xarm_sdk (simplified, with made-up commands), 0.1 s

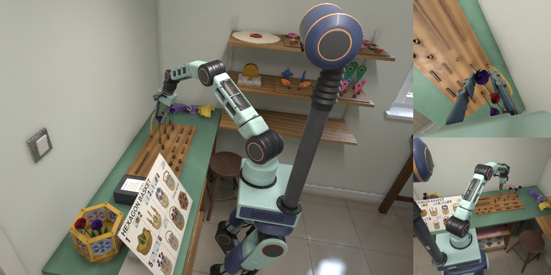R 586 -456 194, 32 -9 -94, 91 -24 33, 38. Base. Camera 144 843 970, 10 -83 -55, -99 -16 6
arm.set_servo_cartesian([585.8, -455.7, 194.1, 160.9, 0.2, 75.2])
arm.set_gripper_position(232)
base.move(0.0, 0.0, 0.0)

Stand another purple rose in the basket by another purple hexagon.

arm.set_servo_cartesian([589.1, -432.9, 227.0, 161.0, 0.1, 75.2])
arm.set_gripper_position(194)
